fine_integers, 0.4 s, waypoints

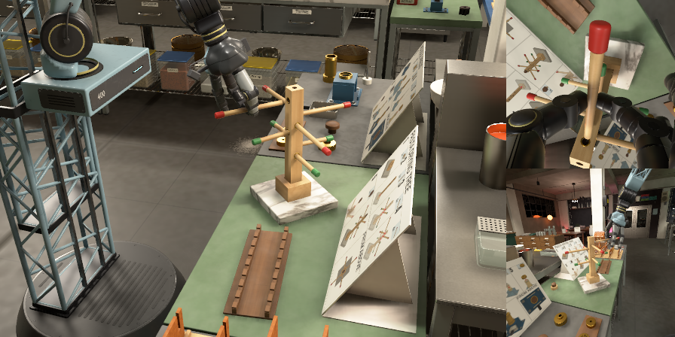R 609 -85 310, 39 6 -92, -69 68 -25, 4, tips 0 -14 175, 30 94 177, 0 13 177, -30 95 176. Camera 1030 -1271 872, -29 81 -50, 95 32 -2
60886,-8460,30953,-11144,25134,-1510,423,0,-1415,17474,3034,9428,17669,0,1338,17742,-3034,9459,17611

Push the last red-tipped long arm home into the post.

61269,-8447,31167,-11212,24989,-1427,0,0,640,16473,3034,9420,17676,0,-1990,15902,-3034,9497,17637
